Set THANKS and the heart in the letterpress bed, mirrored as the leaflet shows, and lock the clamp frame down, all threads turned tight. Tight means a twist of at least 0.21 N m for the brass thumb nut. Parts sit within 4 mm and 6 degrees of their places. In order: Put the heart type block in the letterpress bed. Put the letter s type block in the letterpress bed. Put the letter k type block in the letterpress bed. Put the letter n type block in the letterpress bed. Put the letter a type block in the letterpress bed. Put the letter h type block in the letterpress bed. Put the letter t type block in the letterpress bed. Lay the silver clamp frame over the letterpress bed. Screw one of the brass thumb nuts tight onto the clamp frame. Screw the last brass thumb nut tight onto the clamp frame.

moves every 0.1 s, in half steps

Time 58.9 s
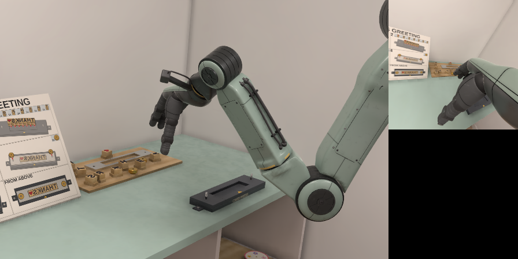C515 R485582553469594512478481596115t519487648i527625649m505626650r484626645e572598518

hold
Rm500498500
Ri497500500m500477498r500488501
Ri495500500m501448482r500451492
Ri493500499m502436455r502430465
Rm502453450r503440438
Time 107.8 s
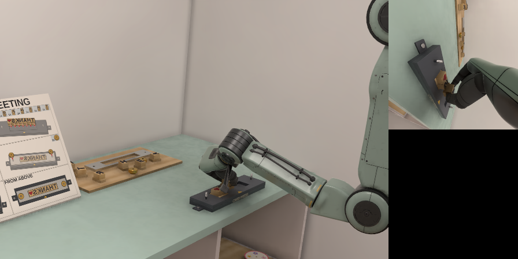C515 R533629614547564560421501561010t520536648i521576650m508553576r487551568e605604521

R498504496
R498508496
R498514496
R500518498500498502500
R500516500
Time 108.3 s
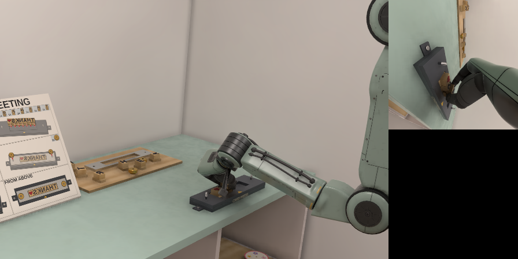C515 R532632613546565561421500561010t520536648i521576650m508553576r487551568e605604521

R500512500500500500500
R498508498
hold
R498502496
R497502494
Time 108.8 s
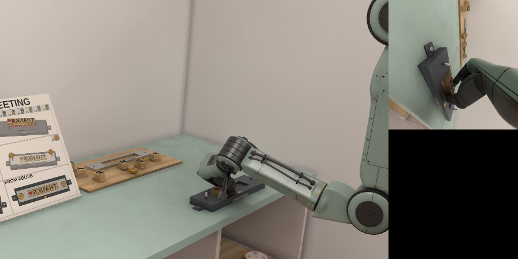C515 R532634613546564561421500561010t520536648i521576650m508553576r487551568e606604521

R498502496
hold
hold
Rt501509498i502490498
R500502498500498500500t501500500i500499500
Rt500499500i500501500
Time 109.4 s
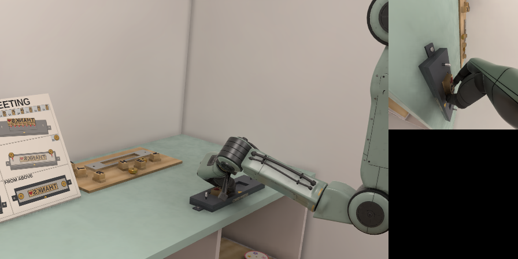C515 R532634612546564561420499560011t519534649i521577651m508553576r487551568e606604521

R500502500498500500500
R498502500498502500500t500500499i500501500
R498500500t500499500i500501500
R500496500t500496500i499506500m500500501r500500501
R500488500t500491500i499510499m500499506r500498506
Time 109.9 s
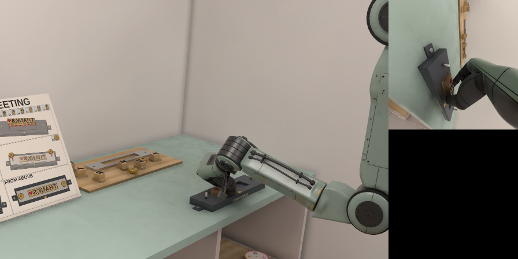C515 R531633612546565560421500561017t519531649i520581650m508553577r487551568e606604521

R500470500i499509499m500499505r500499506
R496456500t500495500m500500507r500499507
R474454502500496500500i500502500m500500507r500499506
R448458504500492500500m500500507r500499505
R418472507500488500500
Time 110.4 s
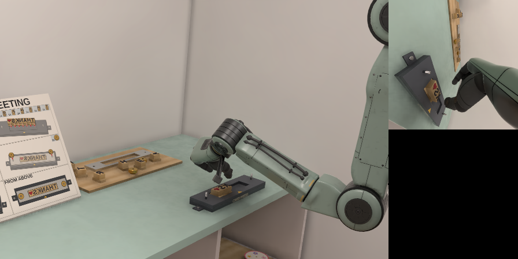C515 R523622613544565562418500557027t519524649i520588650m508552588r487548579e600604524

R398488507500484498500
R394496507500484500500r500500501
R400498507500484502500
R430500504500488502500
R462500501500492500500
